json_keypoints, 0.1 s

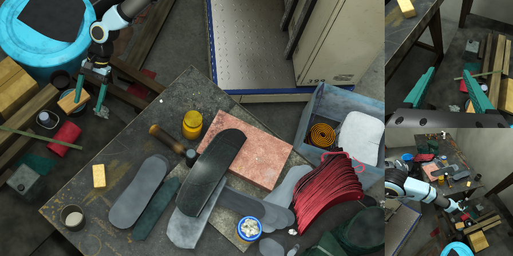R 627 -755 365, 60 -27 -75, -45 -89 -4, 63. Camera 1370 -569 1938, -38 8 -92, 6 100 6
{"arm": {"points": [555.0, -721.7, 454.7, 646.0, -717.6, 366.2, 608.5, -791.4, 363.1]}}

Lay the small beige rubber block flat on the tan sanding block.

{"arm": {"points": [591.4, -715.2, 480.1, 686.3, -704.7, 396.5, 656.3, -781.8, 393.6]}}
